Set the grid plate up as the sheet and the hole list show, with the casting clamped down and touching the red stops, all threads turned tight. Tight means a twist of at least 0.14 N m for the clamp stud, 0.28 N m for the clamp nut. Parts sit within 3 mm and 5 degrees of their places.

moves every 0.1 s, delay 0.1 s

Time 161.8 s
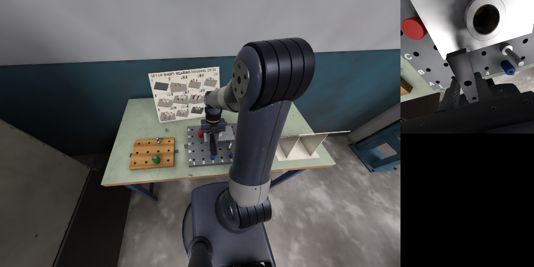C555 R514650339503595468600500509030e526533301 E495555

R501503499
R501503499
R501504499
R500504500
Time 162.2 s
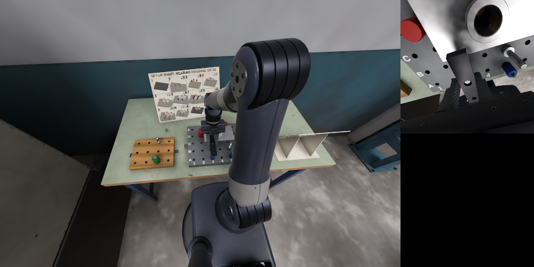C555 R514652339503595468600500508030e526533303 E495555

R500504500
R501503500
R501503499
R501503499
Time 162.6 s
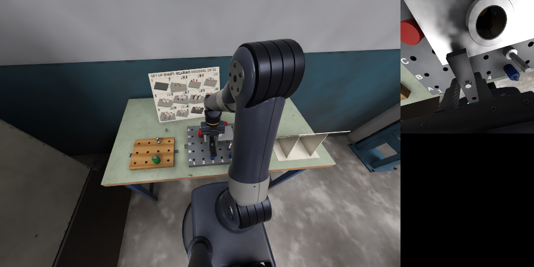C556 R514654339503595468600500508030e525534304 E495555

R500503500
R500503500
R500504499
R501503499
